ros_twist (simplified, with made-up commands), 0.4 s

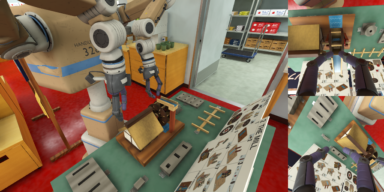R 316 -211 301, 0 0 -100, -33 94 0, 36, tips 0 -26 146, 0 26 147. L 336 53 213, 24 -9 -97, 36 93 0, 13, tips 0 15 146, 0 -14 146. Base. Camera 542 -505 597, -37 75 -55, 91 41 -4

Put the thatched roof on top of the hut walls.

right_twist: {linear: {x: 0.002, y: -0.190, z: 0.117}, angular: {x: 0.00, y: 0.00, z: -0.69}}
right_gripper: {position: 0.036}
right_thumb: {thumb_x: 0.000, thumb_y: 0.000, thumb_z: 0.000}
right_index: {index_x: 0.000, index_y: 0.000, index_z: 0.000}
left_twist: {linear: {x: 0.000, y: -0.002, z: -0.001}, angular: {x: 0.00, y: 0.00, z: 0.00}}
left_gripper: {position: 0.013}
left_thumb: {thumb_x: 0.000, thumb_y: 0.000, thumb_z: 0.000}
left_index: {index_x: 0.000, index_y: 0.000, index_z: 0.000}
cmd_vel: {linear: {x: 0.000, y: 0.000}, angular: {z: 0.000}}
